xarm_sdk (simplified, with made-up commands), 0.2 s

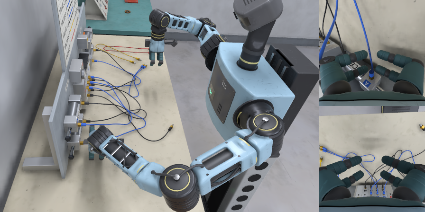R 289 -370 193, -1 0 -100, 3 100 0, 36, tips 19 -26 111, 19 26 110, -19 26 110, -19 -26 110. L 550 -21 42, 15 -61 -78, 1 79 -62, 16, tips 19 17 108, 19 -15 108, -19 -16 108, -19 16 108. Base. Camera 472 675 842, -17 -74 -65, -99 13 11
right.set_servo_cartesian([288.9, -370.3, 192.6, 179.9, -0.3, 178.0])
right.set_gripper_position(274)
right.move_thumb(18.6, -26.3, 110.6)
right.move_index(18.6, 25.9, 110.2)
right.move_middle(-18.6, 25.9, 110.2)
right.move_ring(-18.6, -25.7, 110.0)
left.set_servo_cartesian([550.3, -20.9, 41.8, -141.6, 7.3, -175.0])
left.set_gripper_position(121)
left.move_thumb(18.6, 16.7, 108.3)
left.move_index(18.6, -15.4, 107.7)
left.move_middle(-18.6, -15.5, 107.8)
left.move_ring(-18.6, 15.6, 108.2)
base.move(0.0, 0.0, 0.0)

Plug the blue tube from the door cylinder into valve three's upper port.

right.set_servo_cartesian([293.7, -357.4, 188.1, 179.8, -0.4, 171.9])
right.set_gripper_position(275)
right.move_thumb(18.6, -26.9, 110.3)
right.move_index(18.6, 26.7, 109.9)
right.move_middle(-18.6, 26.6, 110.3)
right.move_ring(-18.6, -26.5, 110.1)
left.set_servo_cartesian([546.5, -13.8, 50.5, -141.6, 7.3, -175.1])
left.set_gripper_position(214)
left.move_thumb(18.6, 21.9, 109.0)
left.move_index(18.6, -22.5, 108.9)
left.move_middle(-18.6, -24.6, 109.3)
left.move_ring(-18.6, 24.7, 109.4)
base.move(0.2, 0.0, 0.0)
